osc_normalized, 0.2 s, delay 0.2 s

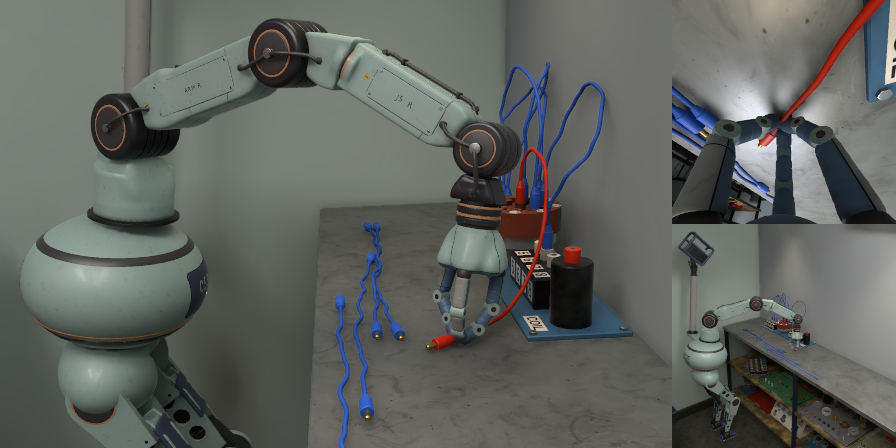R 492 -418 16, -16 -12 -98, 58 -81 0, 0, tips 0 -15 145, 2 1 146, -6 3 142. Base. Camera 331 -1387 432, 0 97 -25, 100 -1 -5

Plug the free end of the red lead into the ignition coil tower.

[0.019, 0.009, 0.133, -0.044, -0.032, -0.050, 0.89, 0.000, -0.063, 0.050, 0.069, 0.044, 0.094, -0.070, 0.038, 0.076, 0.000, 0.000, 0.000]
